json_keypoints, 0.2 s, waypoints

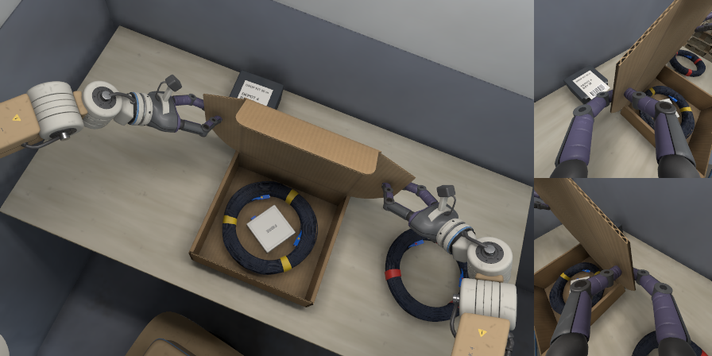R 673 -133 1045, 39 75 -53, 82 -55 -18, 3, tips 0 -10 145, 0 10 146. L 604 248 1045, 63 -57 -52, -58 -80 18, 3, tips 0 9 145, 0 -10 146. Base. Camera 253 -13 1864, 34 11 -93, 53 -85 9
{"right": {"points": [625.3, -223.1, 1108.0, 663.5, -126.6, 1046.7, 682.0, -139.1, 1042.7], "thumb": [0.0, -9.7, 145.4], "index": [0.0, 9.6, 146.2]}, "left": {"points": [528.2, 316.8, 1107.5, 597.3, 239.1, 1046.6, 610.3, 257.1, 1042.6], "thumb": [0.0, 9.4, 145.1], "index": [0.0, -9.8, 145.9]}, "base": [0.0, 0.0, 0.000]}

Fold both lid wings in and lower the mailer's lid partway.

{"right": {"points": [619.2, -222.7, 1109.5, 661.6, -128.8, 1047.1, 677.6, -140.3, 1043.9], "thumb": [0.0, -0.3, 141.4], "index": [0.0, -4.1, 139.2]}, "left": {"points": [522.8, 313.4, 1109.0, 595.2, 239.8, 1047.1, 606.4, 256.1, 1044.0], "thumb": [0.0, 0.2, 141.0], "index": [0.0, 4.4, 139.1]}, "base": [0.0, -0.1, 0.000]}
